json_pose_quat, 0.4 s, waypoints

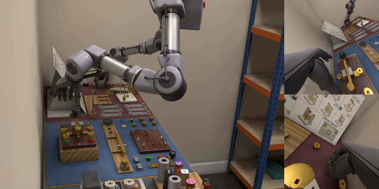R 472 -486 21, 5 1 -100, 98 21 5, 8, tips 15 36 123, 21 59 125, 5 59 125, -11 40 63, -27 37 58. L 369 289 210, 3 -4 -100, -64 77 -5, 96, tips 15 12 123, 26 -105 124, 5 -106 125, -16 -106 122, -40 -102 103. Base. Camera -83 1491 721, 14 -93 -34, -98 -17 5
{"right": {"position": [0.472, -0.486, 0.021], "rotation": [0.018, 0.630, 0.776, 0.020], "gripper": 0.008, "thumb": [0.015, 0.036, 0.123], "index": [0.021, 0.059, 0.125], "middle": [0.005, 0.059, 0.125], "ring": [-0.011, 0.040, 0.063], "little": [-0.027, 0.037, 0.058]}, "left": {"position": [0.369, 0.289, 0.210], "rotation": [0.009, -0.340, 0.940, -0.025], "gripper": 0.096, "thumb": [0.015, 0.012, 0.123], "index": [0.026, -0.105, 0.124], "middle": [0.005, -0.106, 0.125], "ring": [-0.016, -0.106, 0.122], "little": [-0.040, -0.102, 0.103]}, "base": [0.000, 0.000, 0.000]}

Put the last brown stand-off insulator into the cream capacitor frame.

{"right": {"position": [0.471, -0.485, 0.035], "gripper": 0.000, "thumb": [0.017, 0.053, 0.117], "index": [0.020, 0.048, 0.122], "middle": [0.005, 0.049, 0.121], "ring": [-0.011, 0.040, 0.058], "little": [-0.027, 0.037, 0.055]}}
